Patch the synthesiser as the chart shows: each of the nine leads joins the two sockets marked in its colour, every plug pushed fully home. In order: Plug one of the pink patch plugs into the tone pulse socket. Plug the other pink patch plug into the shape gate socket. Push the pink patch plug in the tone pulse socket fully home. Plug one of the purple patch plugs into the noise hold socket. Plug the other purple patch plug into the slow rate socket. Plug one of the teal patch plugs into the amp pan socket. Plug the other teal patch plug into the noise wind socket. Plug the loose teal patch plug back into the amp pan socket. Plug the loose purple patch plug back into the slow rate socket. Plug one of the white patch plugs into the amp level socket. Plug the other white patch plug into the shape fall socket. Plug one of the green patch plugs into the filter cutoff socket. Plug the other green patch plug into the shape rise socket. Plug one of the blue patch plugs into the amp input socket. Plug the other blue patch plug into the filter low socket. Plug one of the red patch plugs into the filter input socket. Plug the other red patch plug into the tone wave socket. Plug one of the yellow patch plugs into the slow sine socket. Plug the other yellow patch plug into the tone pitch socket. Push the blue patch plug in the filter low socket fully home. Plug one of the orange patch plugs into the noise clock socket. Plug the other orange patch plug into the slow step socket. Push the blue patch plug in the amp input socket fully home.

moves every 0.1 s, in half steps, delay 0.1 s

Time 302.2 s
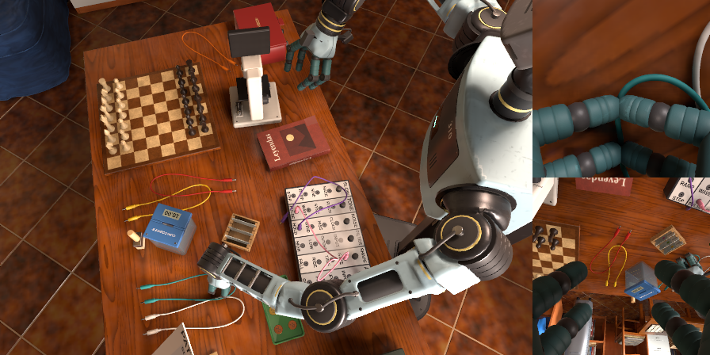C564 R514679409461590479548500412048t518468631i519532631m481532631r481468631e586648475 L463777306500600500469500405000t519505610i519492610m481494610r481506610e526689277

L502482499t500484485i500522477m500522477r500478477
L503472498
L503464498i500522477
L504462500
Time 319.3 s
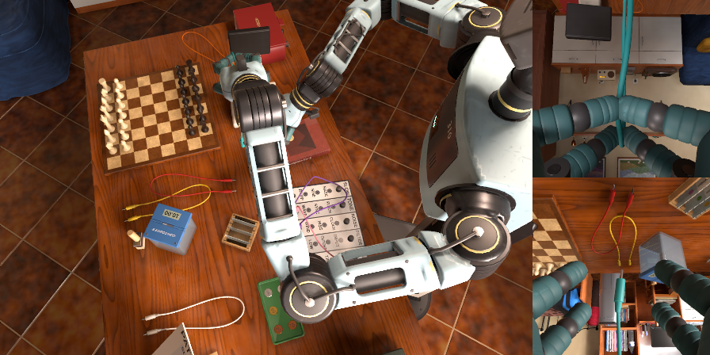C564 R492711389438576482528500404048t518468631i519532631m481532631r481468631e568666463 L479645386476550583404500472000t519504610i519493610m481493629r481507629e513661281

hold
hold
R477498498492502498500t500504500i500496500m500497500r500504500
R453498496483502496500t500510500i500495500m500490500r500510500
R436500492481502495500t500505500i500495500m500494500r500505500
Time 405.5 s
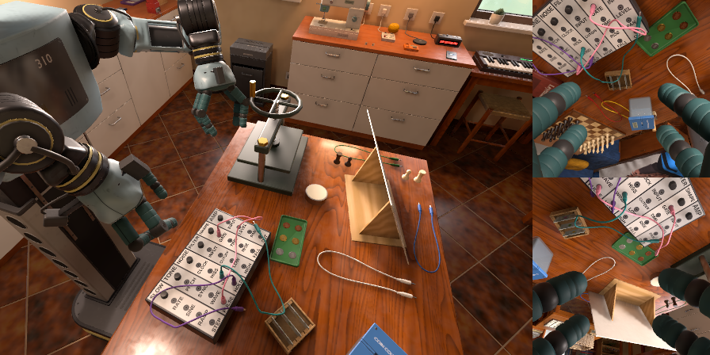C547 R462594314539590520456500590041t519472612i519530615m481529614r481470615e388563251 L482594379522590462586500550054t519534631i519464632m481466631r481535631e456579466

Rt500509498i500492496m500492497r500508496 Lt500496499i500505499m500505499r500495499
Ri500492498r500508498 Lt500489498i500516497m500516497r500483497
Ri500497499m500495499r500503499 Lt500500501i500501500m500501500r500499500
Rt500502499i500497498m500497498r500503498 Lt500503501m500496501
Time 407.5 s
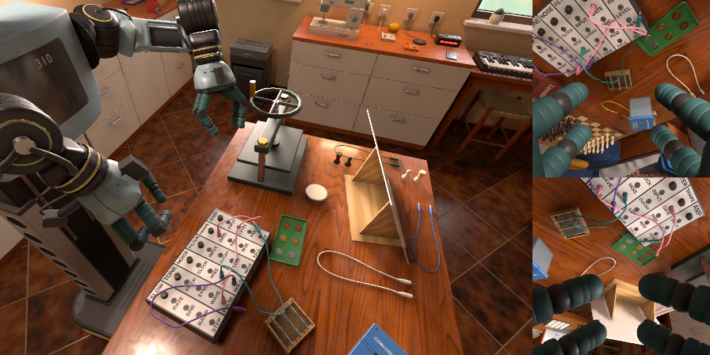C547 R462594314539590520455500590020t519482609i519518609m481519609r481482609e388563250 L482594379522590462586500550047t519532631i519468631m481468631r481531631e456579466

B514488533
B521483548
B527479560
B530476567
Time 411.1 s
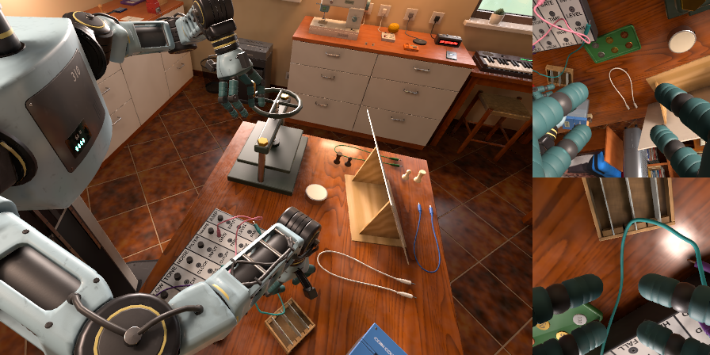C547 R519662317499600499411499454020t519482609i519518609m481518609r481482609e468584265 L494594399534590473562500579048t519532631i519468631m481468631r481531631e438579470

hold
hold
hold
R490534511
R485570522e504528529
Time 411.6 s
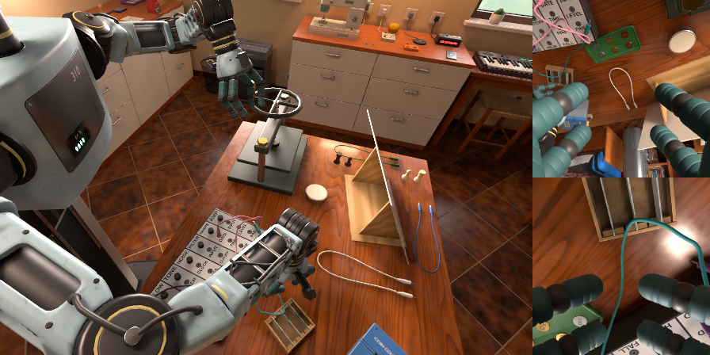C547 R519662317500600500411500454020t519482609i519518609m481518609r481482609e467585265 L494594399534590473562500579048t519532631i519468631m481468631r481531631e438579471

R480596528503500499500e504540538
R482598527
R487588518
R491578509
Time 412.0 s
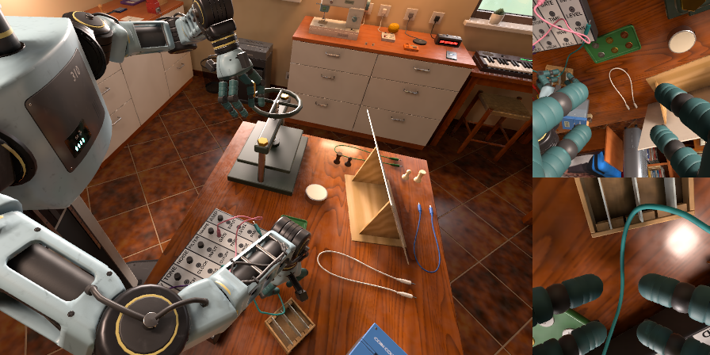C547 R517675321499600500411499454020t519482609i519518609m481518609r481482609e468590270 L494594399534590473562500579048t519532631i519468631m481468631r481531631e438579470

R495566502
R498556499
R498542499
R498530499
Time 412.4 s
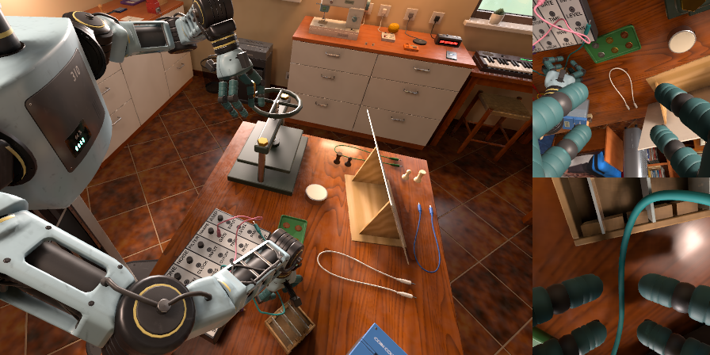C547 R516688322499600501411500454020t519482609i519518609m481518609r481482609e467596275 L494594399534590473562500579048t519532631i519468631m481468631r481531631e438579471

hold
hold
hold
hold
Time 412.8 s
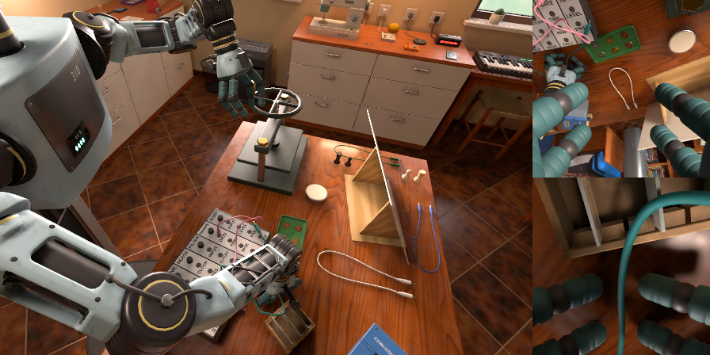C547 R516692322500600501411500454020t519482609i519518609m481518609r481482609e467598277 L494594399534590473562500579048t519532631i519468631m481468631r481531631e438579471

Rt500505500i500495500m500495500r500505500
hold
Rt500505500i500495500m500495500r500505500
Rt500505500i500495500m500495500r500505500
Rt500505500i500495500m500495500r500505500
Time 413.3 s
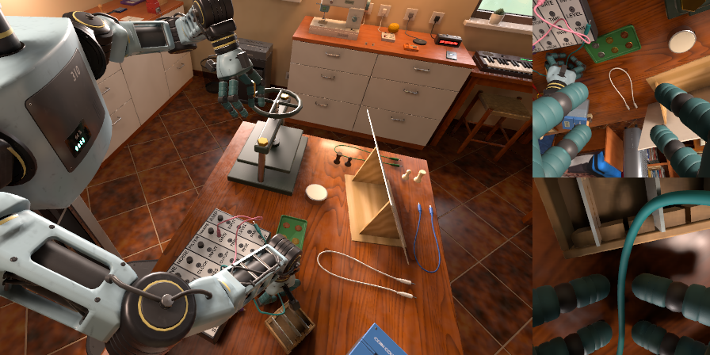C547 R516692322500600501411500454011t519486609i519514609m481514609r481486609e467598277 L494594399534590473562500579048t519532631i519468631m481468631r481531631e438579471

Rt500505500i500495500m500495500r500505500
Rt500505500i500495500m500495500r500505500
Rt500505500i500495500m500495500r500505500
Rt500500499i500499499m500499499r500501499
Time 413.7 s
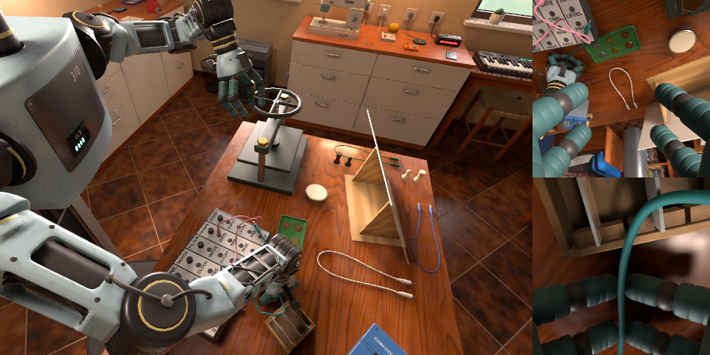C547 R516692322500600501411500454000t519492609i519508609m481508609r481492609e467598277 L494594399534590473562500579048t519532631i519468631m481468631r481531631e438579471

Rt500502498i500496497m500496497r500504497
Rt500503498i500495497m500495497r500505497
Rm500495497
hold
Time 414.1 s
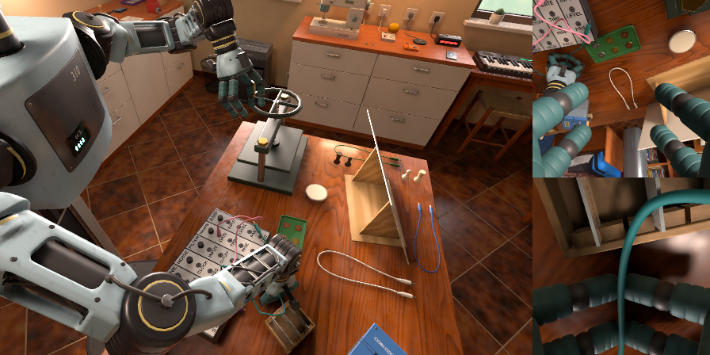C547 R516692322500600501411500454000t519494609i519507609m481507609r481494609e467598277 L494594399534590473562500579048t519532631i519468631m481468631r481531631e438579471

hold
R497484501t500506495i500491493m500491493r500509493
R497470501t500510491i500484486m500484486r500515486
R498458499t500513487i500481480m500480480r500519480
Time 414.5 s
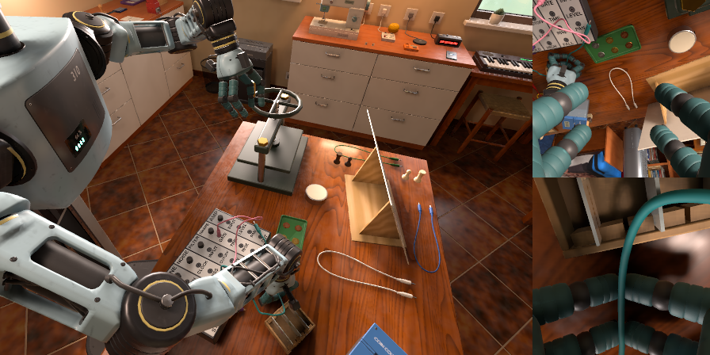C547 R516691322500600501411500454000t519494609i519506609m481507609r481494609e467598277 L494594399534590473562500579048t519532631i519468631m481468631r481531631e438579471

R498456499t500513489
R498456499m500482482r500518482
R498462499t500512490i500482482
R498474499
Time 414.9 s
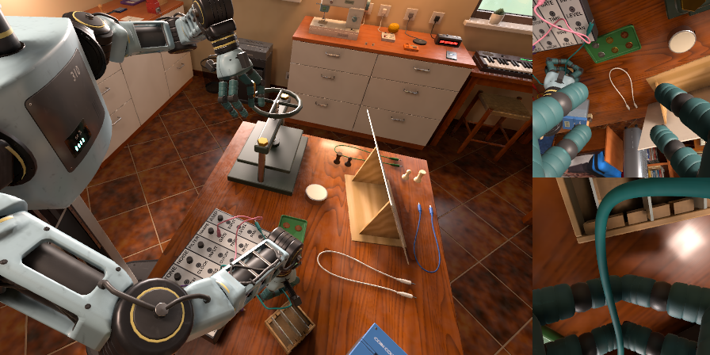C547 R516684322501600501411501454000t519496607i519505608m481505608r481495607e467595273 L494594399534590473562500579048t519532631i519468631m481468631r481531631e438579471

hold
hold
hold
hold
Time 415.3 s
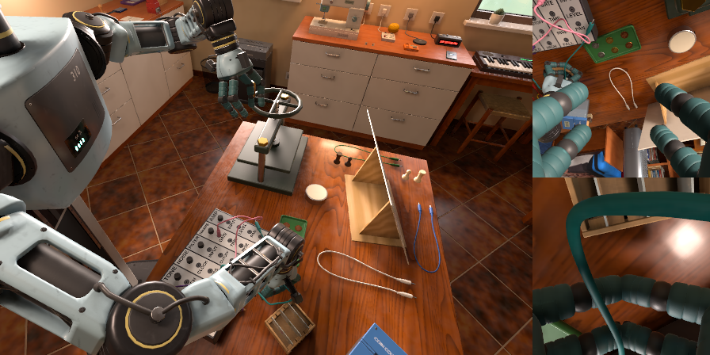C547 R516681322500600501411501454000t519496607i519505608m481505608r481495607e467593272 L494594399534590473562500579048t519532631i519468631m481468631r481531631e438579471

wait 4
R496474509
R491450518
R489430526e511468492
R488424530500502500500
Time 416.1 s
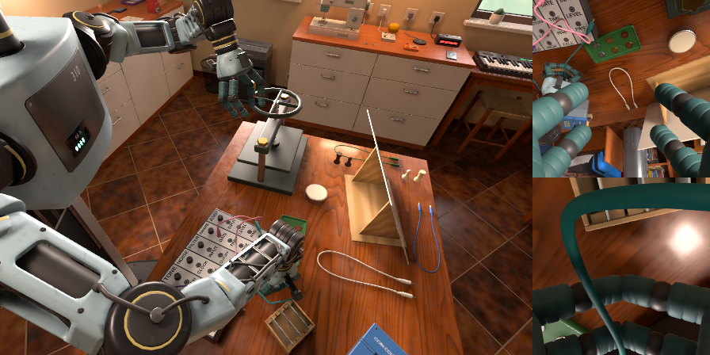C547 R516678323500600501411501454000t519496607i519505608m481505608r481495607e467592271 L494594399534590473562500579048t519532631i519468631m481468631r481531631e438579471

R487420531500506500500
R486418533499510502500
R487412536499512502500
R488410539499516502500
